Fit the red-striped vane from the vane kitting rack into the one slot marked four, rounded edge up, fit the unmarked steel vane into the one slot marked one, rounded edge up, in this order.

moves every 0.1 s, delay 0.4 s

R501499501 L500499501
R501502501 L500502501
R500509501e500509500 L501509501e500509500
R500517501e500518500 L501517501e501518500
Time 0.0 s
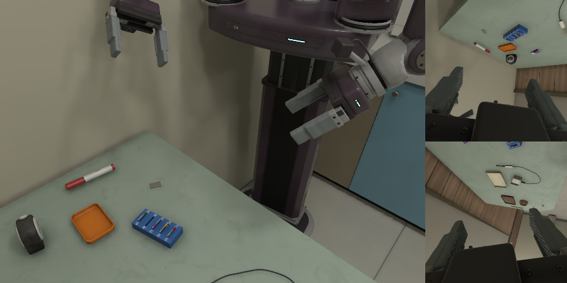C538 R464568403514563424577542549094e480469466 L538588376424564508490500401094e583482380

R500523501e499523500 L500523501e500523499
R500524501e498523499 L500524501e500524498
R500524501e498524499 L501524502e500524499
R501521502e500522500 L501522501e500523500
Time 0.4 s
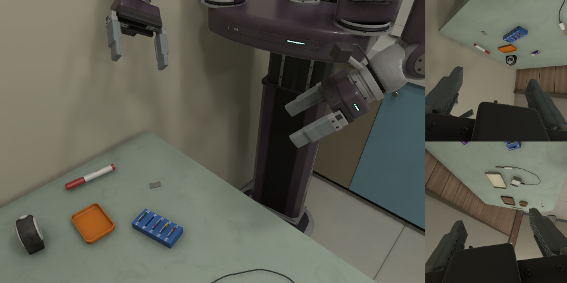C538 R464569403514563424576542549094e480471466 L538589376424564508489500401094e583484380

R501517502e503519502 L500517501e500518502
R501509501e504513503 L500509501e500511504
hold
hold
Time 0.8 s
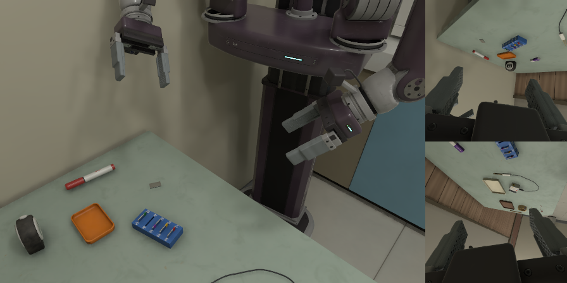C538 R463580403514563424577542549094e479481466 L538600376424564508489500401094e583494379

hold
hold
R500501501500500501492
R501504498501497504500
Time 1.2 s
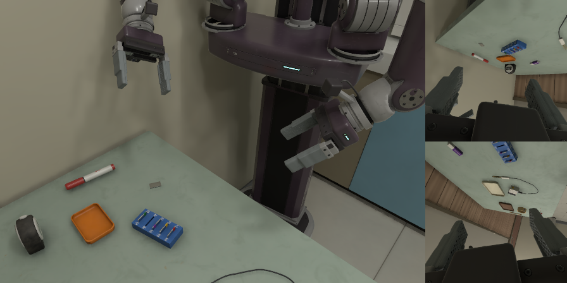C538 R464585403514563424577542549094e481487467 L538605376424564508490500401094e583499381

R503508492503493509489
R506515484505488515500
R509521479507483519492
R510525476508480521500
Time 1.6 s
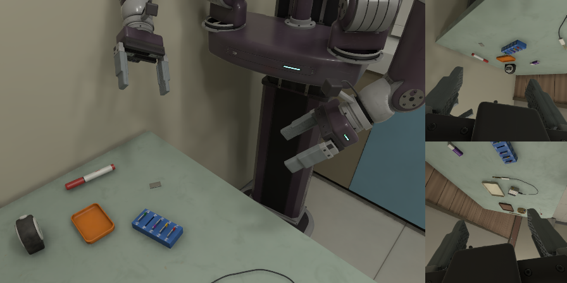C538 R464585403514563424576543549086e480487466 L538605376424564508490500401094e583499380

R510527474509479521492
R510528474510478521500
R510527475510478520492
R510527475510477518500
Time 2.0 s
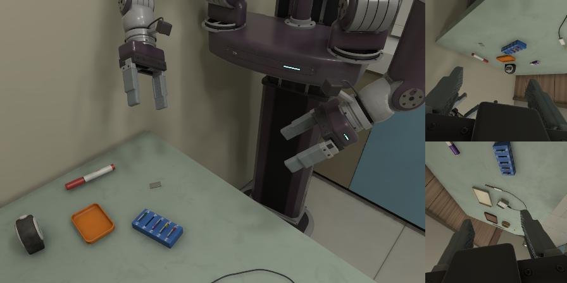C538 R466593395513573433553552567070e481490460 L538605376424564508490500401094e583499380

R509527475510477516492
R508528475511476515500
R509529475511475514492
R509529476511474512500
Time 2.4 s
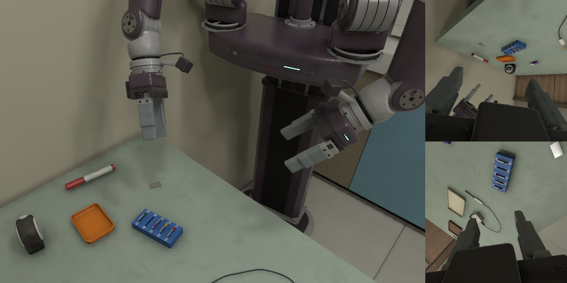C538 R470606383510586449511549586054e483496446 L538605376424564508490500401094e583499380

R509530476511473511492
R508531478511473511500
R506531480511474510491
R505530484512473508500
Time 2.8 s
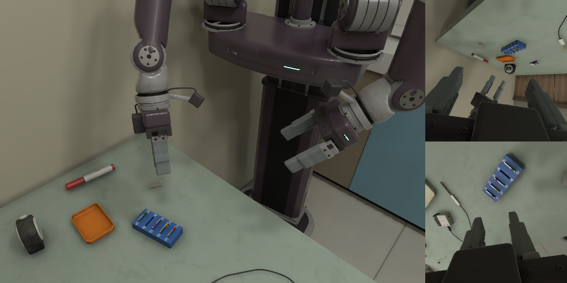C538 R474618372507595468469532590038e484504429 L538605375424564508490500401094e583499380

R504527488511474506492
R501520494508479504500
R500512498505485502500 L500499502
R500505501502493501500
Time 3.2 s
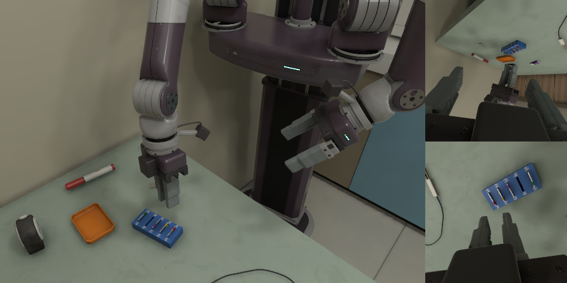C538 R477632362503599488433511573021e488521416 L538605376424564508490500401094e583499381

R500501502501498501500
hold
hold
hold
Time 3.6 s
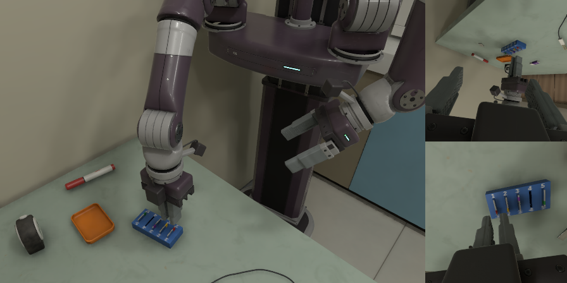C538 R478640359501600500415501552013e490535411 L538605375424564508490500401094e583499381

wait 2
R499498502
hold
R500499502
hold
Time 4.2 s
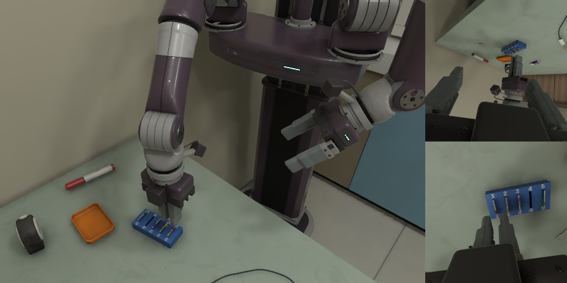C538 R478640360500600500414500552013e490536411 L538605376424564508490500401094e583499380

hold
R499509499
R498520497499499499500
R498525498
R498522499
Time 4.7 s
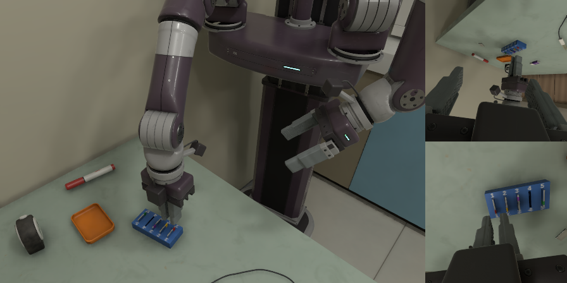C538 R478640360500600500414500552013e490536411 L538605376424564508490500401094e583499380

R499513500
R500504501
hold
R500499501500500500487
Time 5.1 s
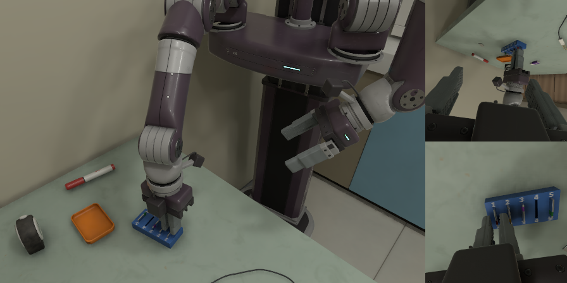C538 R477648359501600500414501551013e490544410 L538605376424564508490500401094e583499381

hold
hold
hold
hold
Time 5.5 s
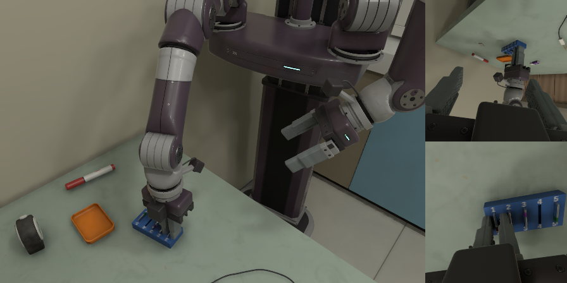C538 R477651358501600500414501551013e490547410 L538605376424564508490500401094e583499381

hold
R500497501
R500494501
R500490502
R499486503
R494483505499500502500
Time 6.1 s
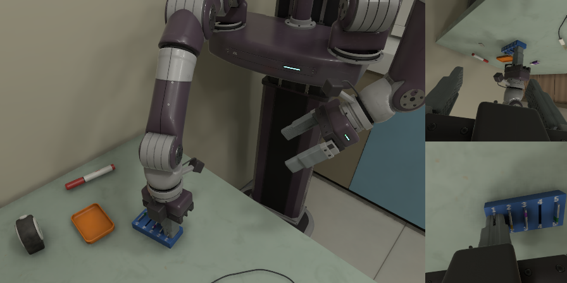C538 R477650358501600500414501551002e490547410 L538605376424564508490500401094e583499380

R487482508499500504500
R480487512498500508500
R475493515497501512500
R477500515498501513500
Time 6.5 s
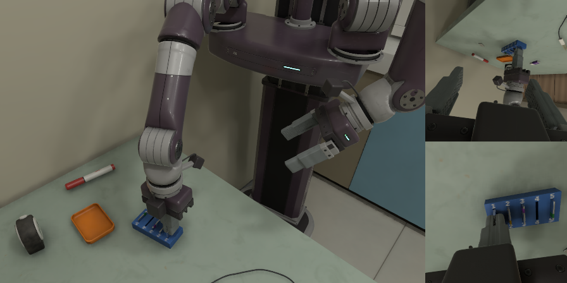C538 R477647358501600500414501551002e490543410 L538605376424564508489500401094e583499380

R481505512498501513500
R488508508498501511500
R495506503498501507500
R499503501
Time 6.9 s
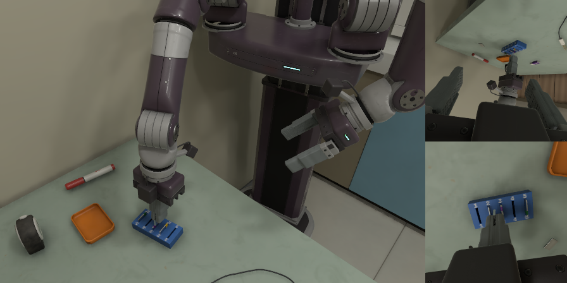C538 R469642363489599496415493552002e488534412 L538605376424564508489500401094e583499380

R500501501499500501500
hold
hold
hold
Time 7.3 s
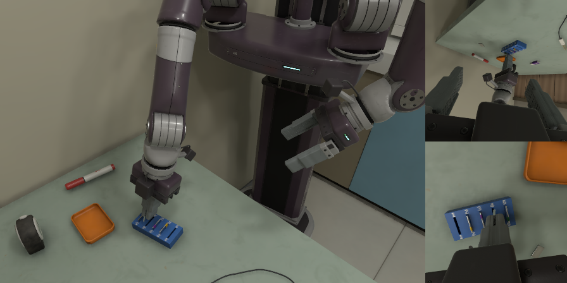C538 R464645366475597495417482553002e489534412 L538605376424564508490500401094e583499380

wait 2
R500502501500500501500
R500504501501500501500
R500505502
R500505502
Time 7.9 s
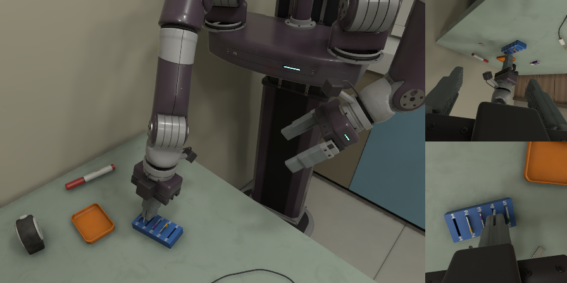C538 R464645366474596494417481553002e490535412 L538605376424564508490500401094e583499380

R501504501499500499500
R502501501498500498500
R502500502497499496500
R501499502497498493500
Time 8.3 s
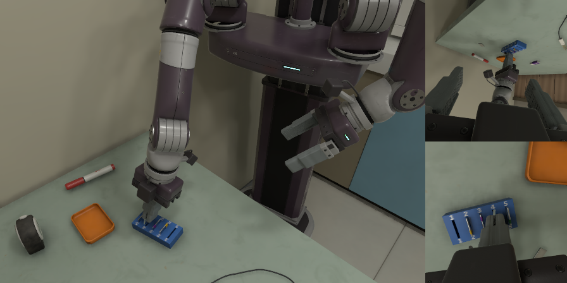C538 R464647366473596495418480553002e490536411 L538605376424564508490500401094e583499380

R501500503497498491500
R500500504498499490500
R499500504500499490500
R499501503503499491500
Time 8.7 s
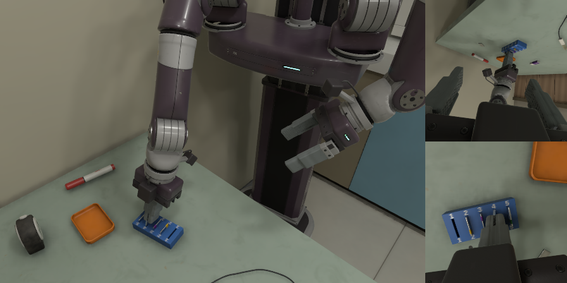C538 R465648366477597492416485553002e489536411 L538605376424564508490500401094e583499380

R499501501505500493500
R499501501506500495500
R500501501504500497500
hold
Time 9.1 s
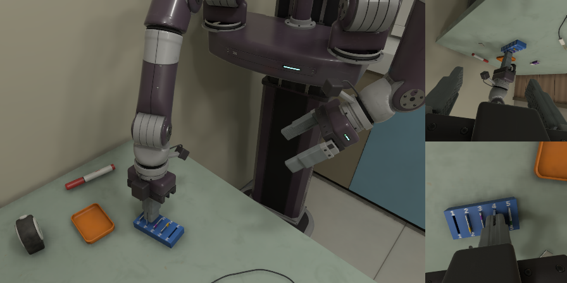C538 R465648367492599490414498551002e484535413 L538605376424564508490500401094e583499380

R500499501
hold
hold
R500501501502500499500
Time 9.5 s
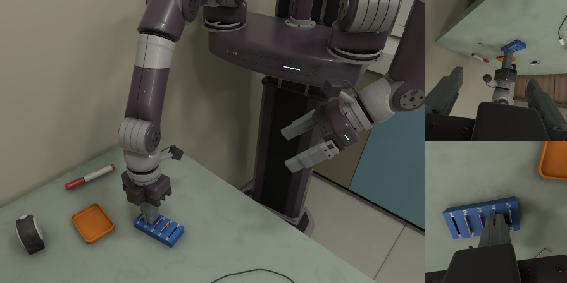C538 R464649367498600497414500551002e482539413 L538605376424564508490500401094e583499381

R499502501504500498500
R499503501
R500502501
hold
hold
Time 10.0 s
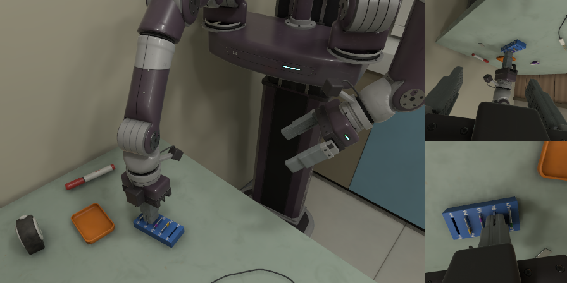C538 R464650367499600499414500551002e482540413 L538605376424564508490500401094e583499380

R500500501
hold
R500500501500500499510 L499499501499501500493
L495501500496504499500
R500499501500500500500 L490502500492508497492
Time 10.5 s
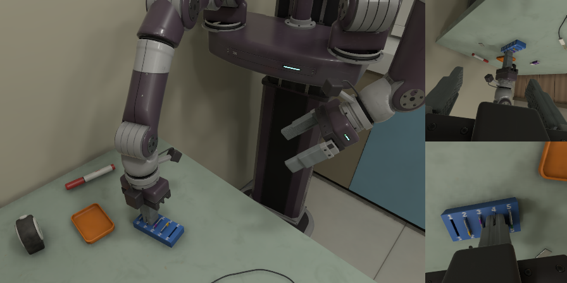C538 R464650367500600500414500551002e481543413 L538605376424564508490500401094e583499380

R500494501 L482504499486514496500
R500488502 L475506498481519495493
R499482507 L471508498479522494500
R499481515500499500500 L469508498480524493492
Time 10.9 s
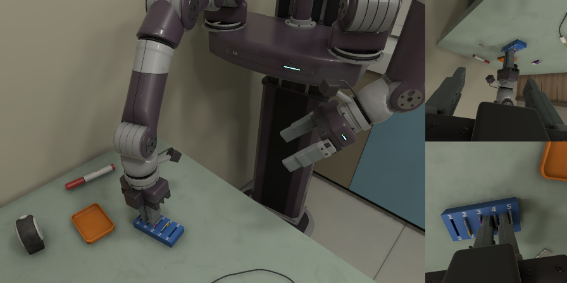C538 R464651367501600500414500551012e481543413 L537606375425565509485497401079e582499381

R499484524500495500503 L469508497481525493500
R498489532500490500509 L469507497481525494493
R498495535501482500500 L469508497482525495500
R498500536501475500508 L469508497483526495493
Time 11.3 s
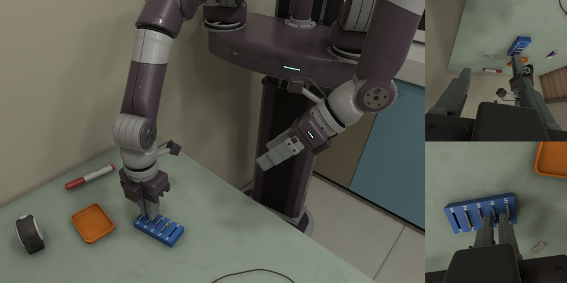C538 R464645369500600500414500551012e481538413 L526609374433573511457473414064e572499383

R498506535500473500500 L469508497484526495500
R498511533500472500508 L469508497484527494492
R498516526501473501500 L469508497486528495500
R499519519501474501507 L469508496487528495493
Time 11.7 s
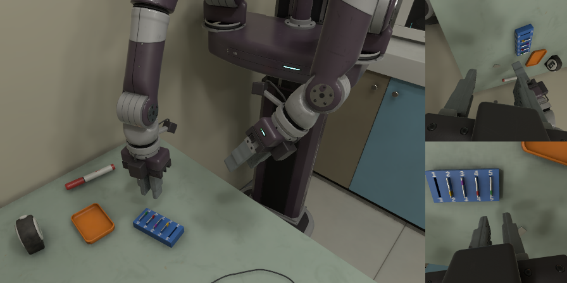C538 R464642382500600500405500533029e479527417 L512613373444582514426459446050e559501387

R500515511501479500500 L469509496487529495500
R500509504500486500500 L470508497489529496492
R500504501500493500500 L473507498490529497500
R501501501 L478506498491527497493
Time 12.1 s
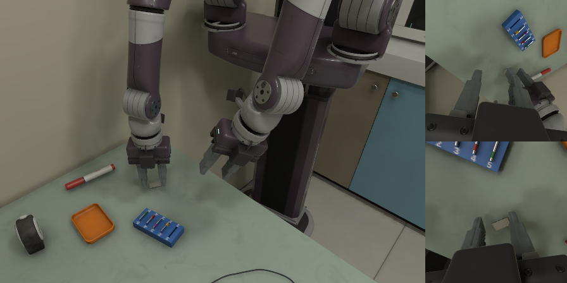C538 R463647394500600500400500492044e476525420 L499617372457589516410458491035e548504388

L485504498493522497500
L491502499495515498500
L496500500498507500500
hold
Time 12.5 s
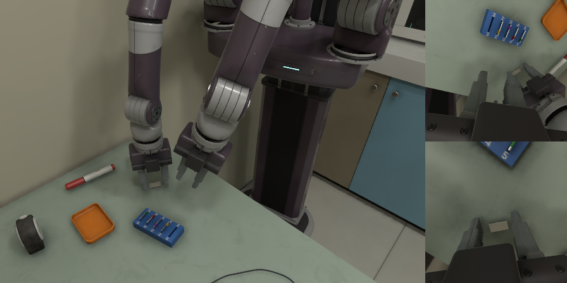C538 R463651396500600500403500474044e475529419 L487621370468593517412465531027e537511389

L501499501500500500500
hold
hold
hold
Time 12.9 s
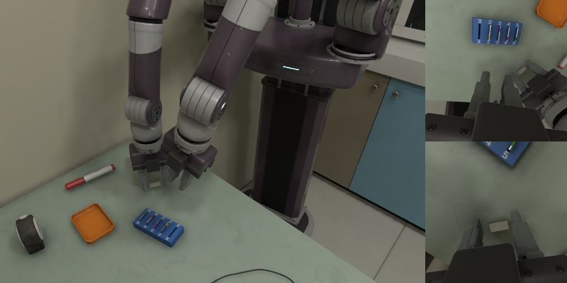C538 R463651396500600500403500474044e475529419 L482623370475595517421470554020e532515389

hold
R501499500
R502499500 L502498501
hold
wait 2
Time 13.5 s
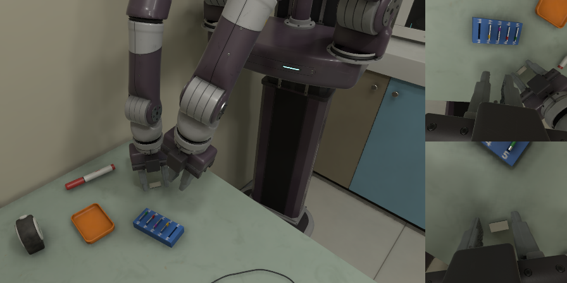C538 R463651396500600500403500474044e475529419 L482623370476595517421470554020e532515389

R500500501
R500502501500499500500
R500503502
R500503502499498501500
R499503501499498501500
R500503501500498500500
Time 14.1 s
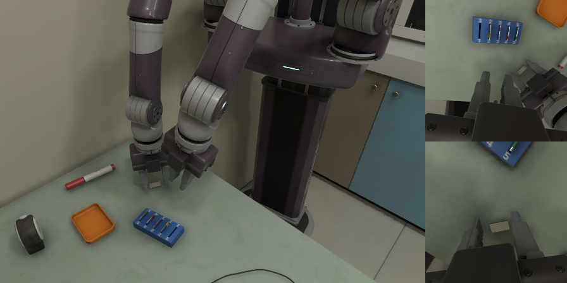C538 R463651396500600500403500474044e475529419 L483622370475595517421470554020e533515389

R500503501
R500503502
R501503501
R501503501
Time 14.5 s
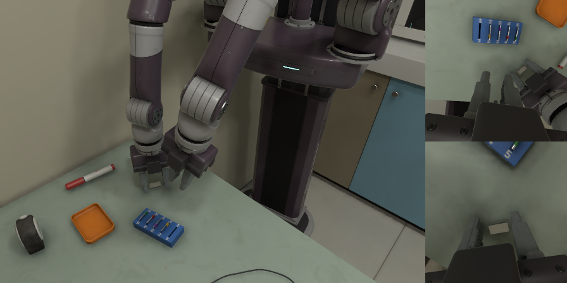C538 R463653396500600500404500472044e475530419 L483622370476595517421470554020e533515389

R501503501
R501499501
hold
R500499500
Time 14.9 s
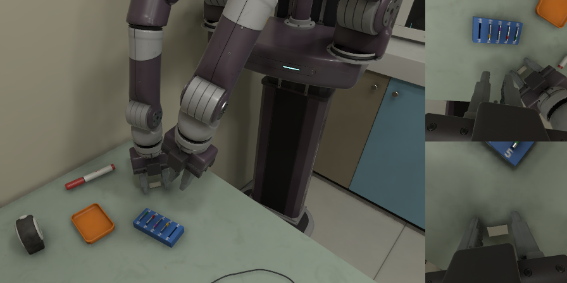C538 R463655396500600500404500471044e474532419 L483622370476595517421470554020e533515389

hold
hold
hold
R501499501500500500460
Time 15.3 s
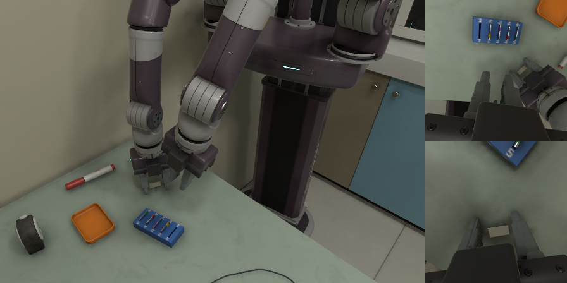C538 R463655396500600500404500471044e474532419 L483622370475595517421470554020e533515389

R501499501500500500460
R500499500500500500460
R500499500500500500490
R501499501500500500490
R501499501500500501490
